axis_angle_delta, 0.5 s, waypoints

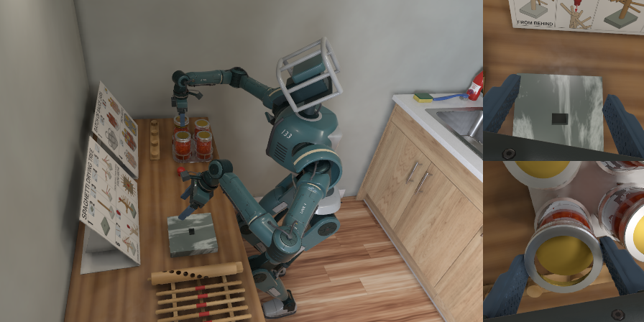R 485 -379 151, -2 0 -100, -6 100 0, 72. L 499 223 185, 55 -7 -83, -11 -99 1, 85. Base. Camera 535 1086 1082, -19 -76 -62, -98 16 10

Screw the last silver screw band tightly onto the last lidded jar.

right position: 0.1 0.1 -0.4; rotation: -0.07 -0.10 0.99 5.3; gripper: 6.0
left position: 0.0 0.0 0.0
base: 0.0 0.0 0.0
